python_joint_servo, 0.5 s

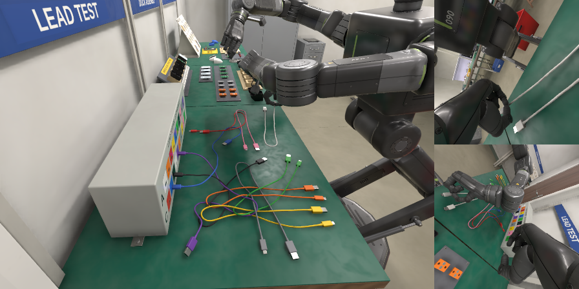R joints 124 70 -107 103 124 -59 -71, 490 -278 201, 40 0 -91, 0 100 0, 10, tips 18 29 106, 17 65 108, 6 44 74, -10 40 66, -21 39 60. L joints 88 -7 -94 76 -54 80 57, 304 -175 30, -8 -39 -92, 98 -20 0, 0, tips 18 -40 107, 19 -53 108, 6 -45 65, -10 -42 58, -21 -41 52. Torso joints 221. Base. Camera 571 688 431, -2 -83 -56, -100 4 -2
right.servo_j([2.160, 1.223, -1.872, 1.804, 2.159, -1.032, -1.237])
right.gripper.move(0.010)
right.move_thumb(0.018, 0.029, 0.106)
right.move_index(0.017, 0.065, 0.108)
right.move_middle(0.006, 0.044, 0.074)
right.move_ring(-0.010, 0.040, 0.066)
right.move_little(-0.021, 0.039, 0.060)
left.servo_j([1.529, -0.113, -1.643, 1.320, -0.950, 1.392, 1.002])
left.gripper.move(0.000)
left.move_thumb(0.018, -0.040, 0.107)
left.move_index(0.019, -0.053, 0.108)
left.move_middle(0.006, -0.045, 0.065)
left.move_ring(-0.010, -0.042, 0.058)
left.move_little(-0.021, -0.041, 0.052)
torso.move(0.221)
base.move(0.000, 0.000, 0.000)

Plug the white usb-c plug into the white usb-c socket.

right.move_index(0.017, 0.065, 0.107)
left.servo_j([1.540, -0.088, -1.635, 1.341, -0.944, 1.379, 1.029])
left.move_thumb(0.018, -0.045, 0.104)
left.move_index(0.020, -0.049, 0.106)
left.move_ring(-0.010, -0.043, 0.057)
